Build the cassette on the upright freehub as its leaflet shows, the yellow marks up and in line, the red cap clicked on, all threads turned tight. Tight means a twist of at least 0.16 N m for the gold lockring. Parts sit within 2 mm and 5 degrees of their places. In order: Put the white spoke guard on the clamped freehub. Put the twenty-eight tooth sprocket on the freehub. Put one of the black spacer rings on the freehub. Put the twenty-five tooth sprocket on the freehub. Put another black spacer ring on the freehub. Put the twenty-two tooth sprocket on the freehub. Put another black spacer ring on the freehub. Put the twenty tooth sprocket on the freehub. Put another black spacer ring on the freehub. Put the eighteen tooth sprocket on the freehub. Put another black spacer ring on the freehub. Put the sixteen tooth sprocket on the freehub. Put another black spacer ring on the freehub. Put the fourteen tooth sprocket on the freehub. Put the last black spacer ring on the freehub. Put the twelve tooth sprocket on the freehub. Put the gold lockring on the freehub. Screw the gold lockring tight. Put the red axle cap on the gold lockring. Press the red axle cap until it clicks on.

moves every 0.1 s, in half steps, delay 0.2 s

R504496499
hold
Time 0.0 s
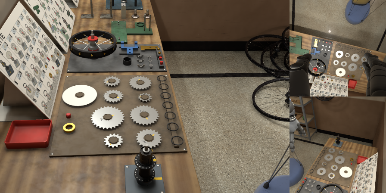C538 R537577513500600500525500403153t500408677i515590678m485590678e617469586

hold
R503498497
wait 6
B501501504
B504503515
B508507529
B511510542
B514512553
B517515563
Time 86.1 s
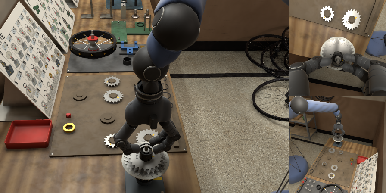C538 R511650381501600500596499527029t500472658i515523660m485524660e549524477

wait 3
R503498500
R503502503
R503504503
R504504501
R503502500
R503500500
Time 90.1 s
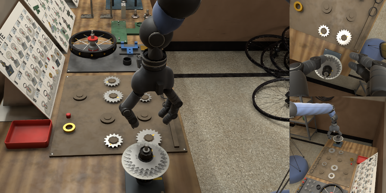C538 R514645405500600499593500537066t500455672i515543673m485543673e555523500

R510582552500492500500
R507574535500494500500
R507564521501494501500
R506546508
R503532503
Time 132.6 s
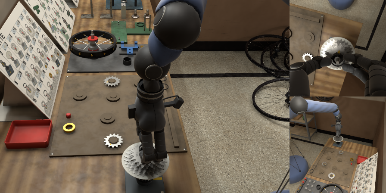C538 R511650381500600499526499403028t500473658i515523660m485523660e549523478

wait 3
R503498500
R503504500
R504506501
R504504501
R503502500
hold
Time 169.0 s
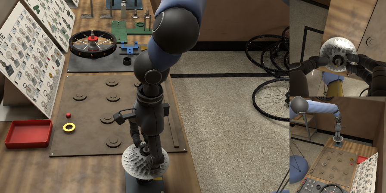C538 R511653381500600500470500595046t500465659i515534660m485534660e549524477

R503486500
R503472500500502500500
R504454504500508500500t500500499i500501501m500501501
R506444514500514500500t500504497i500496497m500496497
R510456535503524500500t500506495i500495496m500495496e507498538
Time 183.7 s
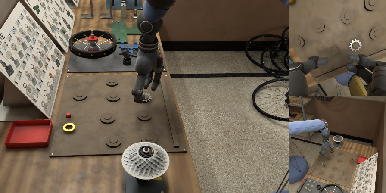C538 R511661455500600499539500592048t500464658i515534660m485534660e567542542

R503548568500486500500
R503546542500490500500
R503538520501494501500
R503528506
R503516500
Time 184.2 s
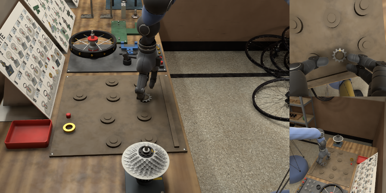C538 R512673473500600499527501596048t500464658i515534660m485534660e575542551

R503506500
R503500500
hold
hold
R503496500
hold
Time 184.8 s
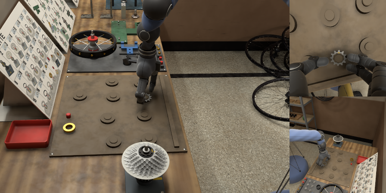C538 R512677473500600500527500596048t500464658i515534660m485534660e574544551

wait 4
R503506500
R501516501500498500500
R501516501
R503508500
R503502500
hold
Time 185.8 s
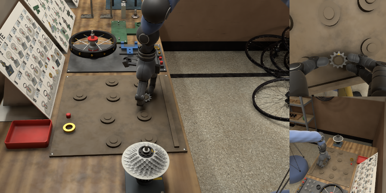C538 R511680473500600500526500597048t500464658i515534660m485534660e573546551

hold
Rt500503500i500496500m500496500
Rt500504500i500495500m500495500
Ri500495500m500495500
Ri500495500m500496500
Rt500503499i500499499m500499499
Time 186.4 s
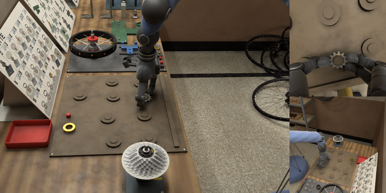C538 R511681473500600500526500597042t500467659i515531660m485531660e572546551

Rt500504499i500499499m500499499
Rt500505499i500499499m500498499
hold
Ri500498500
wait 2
R503490500
R503478497500502500500
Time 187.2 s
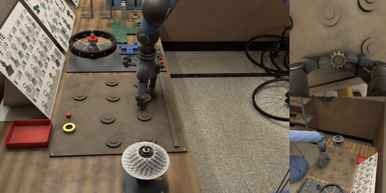C538 R511680473500600500526500597039t500469659i515530660m485530660e572546551

R503460489500512500500
R503444475500526500500
R501438451500544500500
R501442431500562500500
R501454419500570500500
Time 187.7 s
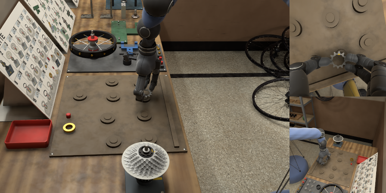C538 R511671469500600500540500592039t500469659i515530660m485530660e573543550

R503462415500572500500
R503466412500572500500e459484439
R501466414500572500500
R503466412499574499500
R503466412497576500500
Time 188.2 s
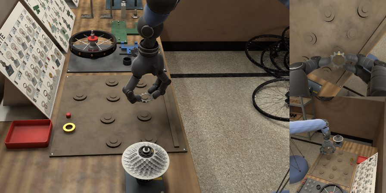C538 R511661449499600500584500554038t500469659i515530660m485530660e564542539

R501466411497576500500
R500466409497574500500
R500464409497574500500
R503464409499576501500
R503466409499576501500
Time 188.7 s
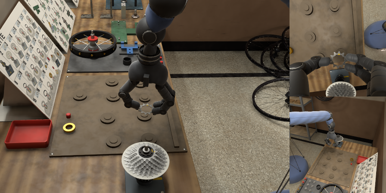C538 R511652422500600501598500479038t500469659i515530660m485530660e557532518

R501468411497576500500
R501470411497576500500
R500472409497576500500e479498425
R501480417497574500500e479506431
R503494426499570501500e479510439
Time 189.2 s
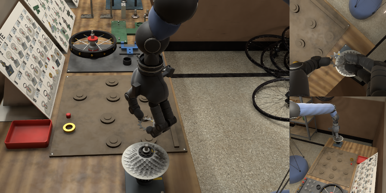C538 R511644397500600501559501419038t500470659i515530660m485530660e552525496

R503510446499558501500
R503524466497542500500
R503528486497522500500
R503524497
R503514500
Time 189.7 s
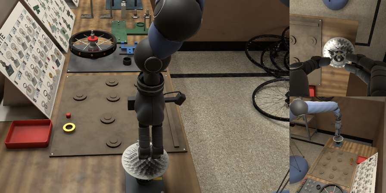C538 R511647382500600500509500400038t500470659i515530660m485530660e548527481

R503506500500500500500
R504502499
hold
hold
hold
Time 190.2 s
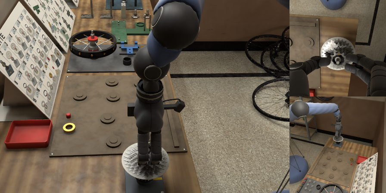C538 R511650381500600500508500400038t500470659i515530660m485530660e546529480

hold
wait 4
R503500503
R503502503500498500500
R503502503
R503502500
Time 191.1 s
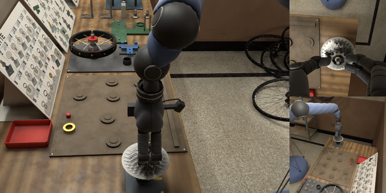C538 R511650381500600500508500400038t500470659i515530660m485530660e546529480

R503502500
hold
R503500500
hold
hold
R504498499
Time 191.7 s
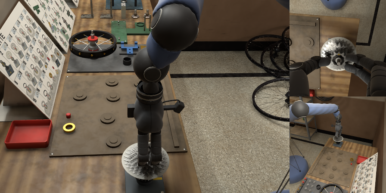C538 R511651382500600500509500400038t500470659i515530660m485530660e546529480

hold
R504498499
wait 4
R503498500500502500500
hold
R503498500
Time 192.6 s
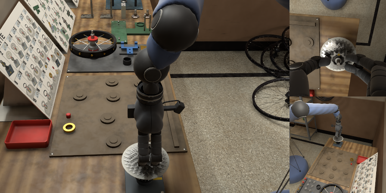C538 R511652382500600500509500400038t500470659i515530660m485530660e546529480

R503498500
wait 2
R503498500500498500500t500501499i500499500m500499500
Rt500499500i500499500m500499500
Rt500498500i500502500m500502500
Rt500497500i500503500m500503500
Rt500496500i500505500m500505500
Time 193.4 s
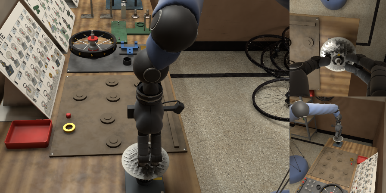C538 R511652382501600500509500400038t500469658i515530660m485529660e546530480

R503494500i500503500m500503500
R503486500m500502500
R503476500t500499500
R500462503500490503500
R493454510501476501500t500502500i500498500m500498500
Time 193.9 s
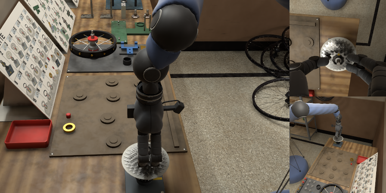C538 R511651382501600500509500400046t500465658i515534660m485534660e546529480

R476460521500456500500t500501501
R458476534500440500500t500502500i500498500e507494513
R441494545500430500500e501502513
R432510554500426500500
R428518555501424501500
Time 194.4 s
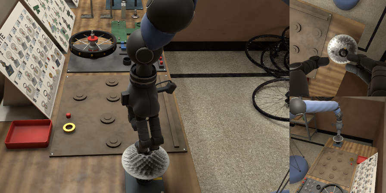C538 R505642386500600500539500408044t500466659i515532660m485532660e549524483

R429522554501424501500
R432526554501424501500
R431530555500424503500
R429530554500424503500
R429530554500424503500
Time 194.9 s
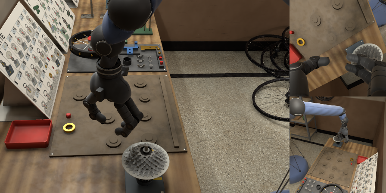C538 R485648401501600500590499457043t500467658i515532660m485532660e550524484

R429530554500424503500
R431532555499424501500
R432534554499424501500
R432536554500424503500
R439540549500424503500
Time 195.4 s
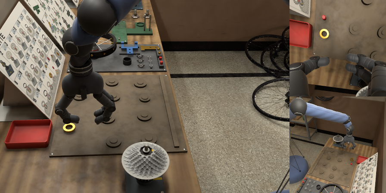C538 R465658416501600500596499527043t500467658i515532660m485532660e548525479

R448546541500426503500
R465548530500438503500
R479544518500452503500e479538484
R492534508497472503500e482534496
R500524503499490501500e486528497
